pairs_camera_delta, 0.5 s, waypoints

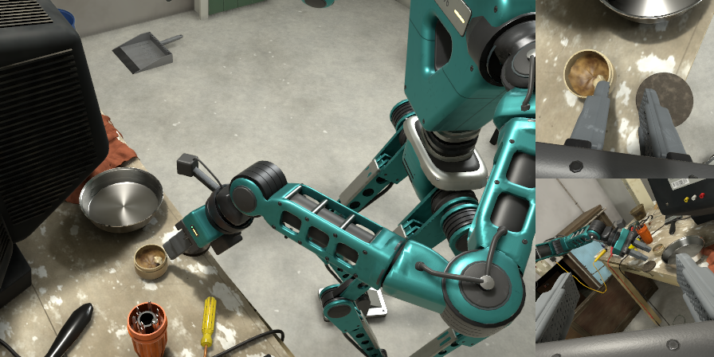R -145 -370 1025, 0 75 -66, -95 21 24, 94. L -136 103 853, -59 43 68, 60 -32 73, 31. Camera 721, 8 -71 -70

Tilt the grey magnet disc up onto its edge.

R: position x=+0 y=+0 z=+0 | L: position x=+4 y=+4 z=+0 rotation rx=+21.5 ry=-16.2 rz=-5.7
